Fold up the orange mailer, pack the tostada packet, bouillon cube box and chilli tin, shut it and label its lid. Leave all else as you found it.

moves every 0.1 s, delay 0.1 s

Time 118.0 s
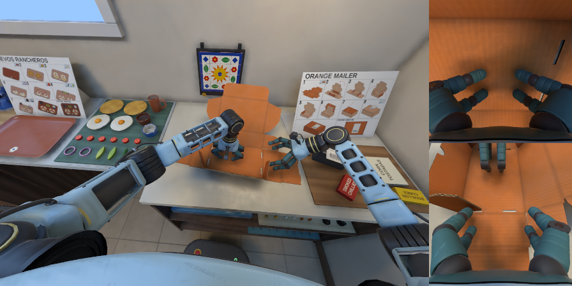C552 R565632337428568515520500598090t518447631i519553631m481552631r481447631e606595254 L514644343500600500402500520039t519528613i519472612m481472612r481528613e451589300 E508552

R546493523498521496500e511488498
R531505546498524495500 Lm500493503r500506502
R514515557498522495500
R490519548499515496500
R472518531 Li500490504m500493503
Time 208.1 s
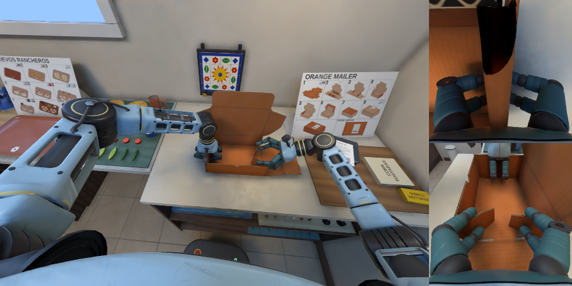C552 R548630337415550513512495599077t519454630i519547630m481543630r481462629e599601254 L493646342501600501400501508003t519509607i519491608m481491608r481510608e430560311 E508552

hold
Rt500504500i500494499m500498499r500496499
Rt500509499i500492498m500497499r500500497
L499515499t500490492i500517485m500516485r500484485
R500501502t499498501i500502501m500506501r500490501 L499511499t500493494i500513488m500512489r500487489
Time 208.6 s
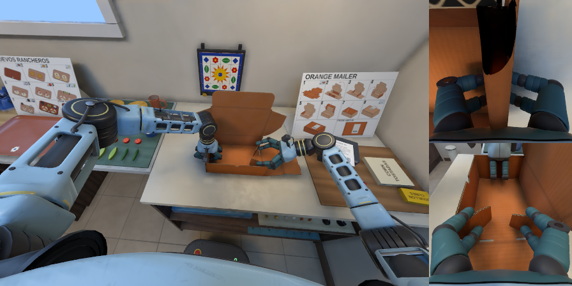C552 R548630337414550513512496599082t519450630i519549631m481545631r481459631e599601254 L493646342501600501400501508003t519509607i519491608m481491608r481510608e430560311 E508552

R499499502 L499508499t500494495i500511491m500510491r500489491
L499504499t500495497i500509493m500508493r500491493
R500500501 L499501499t500496497i500508494m500507494r500492494
L499501499500501501500t500497498i500507495m500506495r500493495
L499502499r500494496
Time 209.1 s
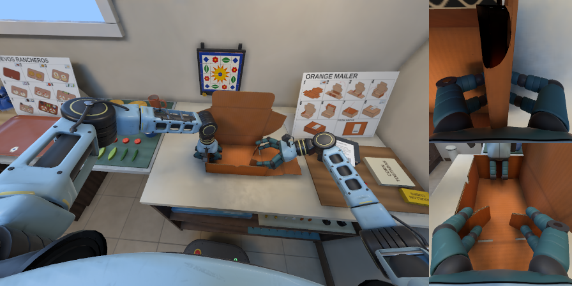C552 R548630336414550513512496599086t519447631i519549631m481545632r481457631e599600253 L493645342501600500400501508004t519510608i519490609m481490608r481510608e430559310 E508552

L499505499t500497498i500507495m500505496
L499509499i500506495r500494496
L499512499t500498498r500495496
L499514499i500506496m500505496
L499516499
